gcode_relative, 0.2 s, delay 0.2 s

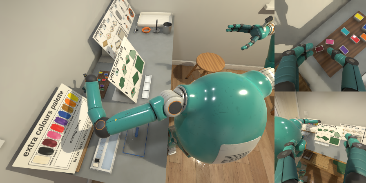R 293 -198 388, 3 99 -11, 99 -1 12, 126, tips 0 -75 146, 12 74 147, -12 74 147. L 393 697 71, 43 32 -84, 43 -89 -12, 36, tips 0 27 145, 12 -26 146, -12 -26 146. Base. Camera -211 409 847, 54 -5 -84, -19 -98 -7

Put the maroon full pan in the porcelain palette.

T2 G91 G1 X1.6 Y2.8 Z-7.6 A0.0 B-0.4 C2.4 S36.5
